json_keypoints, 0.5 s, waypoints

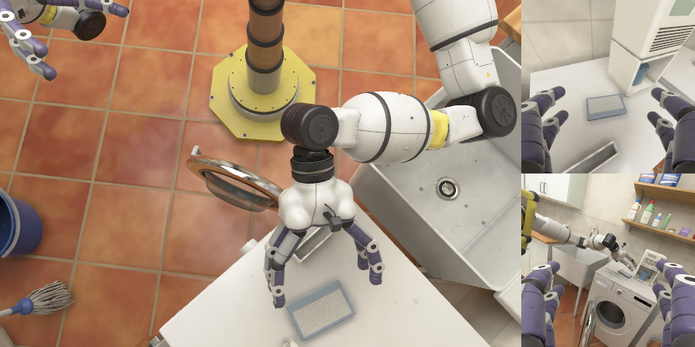R 521 -274 1171, 23 97 -7, 93 -19 32, 202, tips 29 -117 235, 29 116 235, -29 116 235, -29 -116 235. L 889 332 1004, 77 33 -54, 43 -90 7, 185, tips 29 105 234, 29 -105 234, -29 -105 234, -29 105 234. Camera 898 187 1817, -24 -5 -97, -24 97 1
{"right": {"points": [493.9, -390.8, 1179.1, 418.1, -252.8, 1135.3, 624.0, -295.7, 1205.8], "thumb": [29.5, -116.6, 234.7], "index": [29.5, 116.4, 234.7], "middle": [-29.5, 116.4, 234.7], "ring": [-29.5, -116.4, 234.7]}, "left": {"points": [795.7, 292.0, 1068.1, 933.1, 240.1, 1010.6, 844.3, 424.0, 996.7], "thumb": [29.5, 105.4, 234.5], "index": [29.5, -105.0, 234.3], "middle": [-29.5, -105.0, 234.3], "ring": [-29.5, 104.9, 234.3]}}

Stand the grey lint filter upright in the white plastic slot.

{"right": {"points": [493.7, -391.1, 1178.5, 418.4, -252.9, 1134.9, 624.1, -296.3, 1205.2]}, "left": {"points": [838.6, 272.4, 1017.0, 980.1, 254.8, 949.7, 851.8, 414.1, 949.1], "index": [29.5, -104.4, 234.2], "middle": [-29.5, -104.5, 234.2], "ring": [-29.5, 104.4, 234.3]}}
